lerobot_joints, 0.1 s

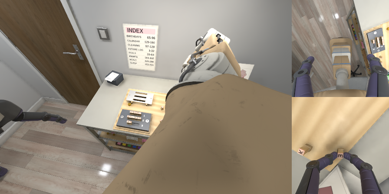R joints 39 87 -109 63 -21 23 117, 97 -707 47, 0 0 -100, 82 -57 0, 11, tips 0 -14 147, 0 14 147. L joints 131 -12 -108 80 -70 44 -87, 347 -2 409, 0 0 -100, 0 -100 0, 126, tips 0 75 146, 0 -74 147. Torso joints 653. Base. Head -60 50. Camera 53 -72 698, 32 -56 -77, -87 -50 0
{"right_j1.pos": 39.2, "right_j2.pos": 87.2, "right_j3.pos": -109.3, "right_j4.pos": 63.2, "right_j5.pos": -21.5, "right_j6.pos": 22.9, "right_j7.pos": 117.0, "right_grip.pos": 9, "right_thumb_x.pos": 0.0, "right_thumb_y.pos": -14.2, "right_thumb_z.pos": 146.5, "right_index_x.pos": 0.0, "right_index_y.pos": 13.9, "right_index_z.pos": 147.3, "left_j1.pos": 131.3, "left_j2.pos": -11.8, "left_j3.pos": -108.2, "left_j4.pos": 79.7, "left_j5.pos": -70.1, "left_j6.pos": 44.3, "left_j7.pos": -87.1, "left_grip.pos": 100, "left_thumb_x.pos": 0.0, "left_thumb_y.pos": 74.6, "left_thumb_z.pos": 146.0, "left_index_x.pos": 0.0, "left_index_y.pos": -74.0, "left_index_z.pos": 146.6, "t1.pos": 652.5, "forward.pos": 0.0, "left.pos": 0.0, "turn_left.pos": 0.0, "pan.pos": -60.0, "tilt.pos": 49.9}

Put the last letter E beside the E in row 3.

{"right_j1.pos": 44.2, "right_j2.pos": 93.5, "right_j3.pos": -105.0, "right_j4.pos": 74.8, "right_j5.pos": -30.3, "right_j6.pos": 15.8, "right_j7.pos": 106.5, "right_grip.pos": 0, "right_thumb_x.pos": 0.0, "right_thumb_y.pos": -8.7, "right_thumb_z.pos": 142.9, "right_index_x.pos": 0.0, "right_index_y.pos": 3.5, "right_index_z.pos": 142.3, "left_j1.pos": 131.3, "left_j2.pos": -11.6, "left_j3.pos": -108.2, "left_j4.pos": 79.9, "left_j5.pos": -70.1, "left_j6.pos": 44.2, "left_j7.pos": -87.1, "left_grip.pos": 100, "left_thumb_x.pos": 0.0, "left_thumb_y.pos": 74.6, "left_thumb_z.pos": 146.0, "left_index_x.pos": 0.0, "left_index_y.pos": -74.0, "left_index_z.pos": 146.6, "t1.pos": 652.6, "forward.pos": -0.1, "left.pos": 0.0, "turn_left.pos": 0.0, "pan.pos": -59.9, "tilt.pos": 49.9}
